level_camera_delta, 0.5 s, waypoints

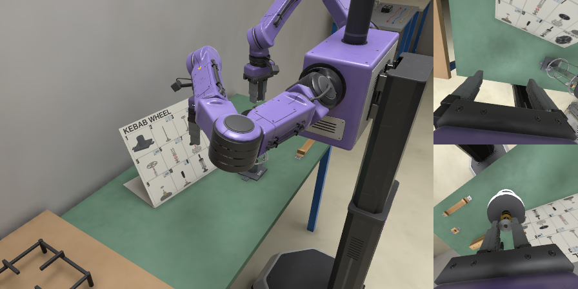R 139 540 1126, 1 100 0, -80 0 -60, 28. L -34 538 890, 0 100 0, 56 0 83, 94. Base. Camera 865, 0 55 84, 100 0 0

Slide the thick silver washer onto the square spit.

R499504500500500500490 L500500500 B500500500
